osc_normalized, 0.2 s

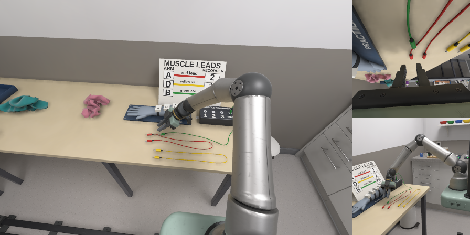R 535 304 65, -17 72 -67, -97 -25 -2, 23. Base. Head 6 47. Camera 12 158 717, 68 7 -73, 10 -99 0

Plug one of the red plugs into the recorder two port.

[-0.002, 0.010, -0.007, -0.001, 0.009, 0.009, 0.59, 0.000, 0.000, 0.000, 0.000, 0.000]
